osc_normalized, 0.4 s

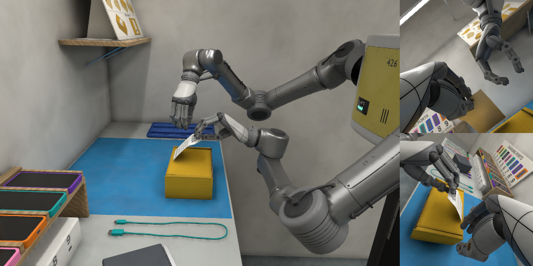R 641 -208 1003, 1 0 -100, 35 94 0, 26, tips 15 30 134, 25 72 136, 6 72 135, -11 73 131. L 594 -95 1004, 90 -1 -44, -44 9 -90, 0, tips 18 -46 133, 24 -57 134, 7 -56 134, -11 -51 129. Base. Camera 591 745 1316, 0 -94 -34, -100 -1 3

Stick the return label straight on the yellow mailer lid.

[0.000, 0.000, 0.000, 0.000, 0.000, 0.000, 0.49, 0.000, 0.000, 0.000, 0.000, 0.000, 0.000, 0.000, 0.000, 0.000, 0.000, 0.000, 0.000, -0.047, 0.003, -0.107, 0.007, -0.011, 0.000, 1.00, 0.000, 0.000, 0.000, 0.000, 0.000, 0.000, 0.000, 0.000, 0.000, 0.000, 0.000, 0.000, 0.000, 0.000, 0.000]
